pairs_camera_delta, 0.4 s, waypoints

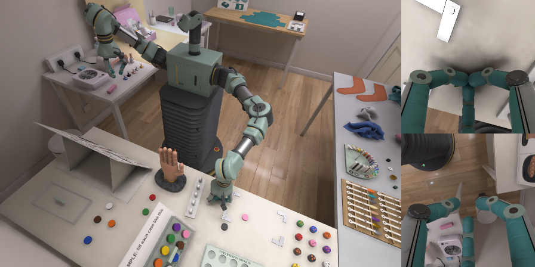R -408 -291 951, -5 68 73, -92 26 -30, 28, tips 0 -22 147, 19 11 147, -19 11 146. L 79 289 887, -6 68 73, -86 33 -38, 2, tips 0 9 132, 8 -4 132, -8 -4 132. Base. Camera 844, 6 -68 -73

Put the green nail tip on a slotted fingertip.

R: position x=+0 y=+0 z=+0 grip=+1 index index_x=+0 index_y=+0 index_z=+0 middle middle_x=+0 middle_y=+0 middle_z=+0 | L: position x=+1 y=-14 z=-15 grip=-2 thumb thumb_x=+0 thumb_y=-1 thumb_z=+0 index index_x=-2 index_y=+1 index_z=-1 middle middle_x=+2 middle_y=+1 middle_z=-1 | base forward=+0 left=+0 turn_left=+0.0
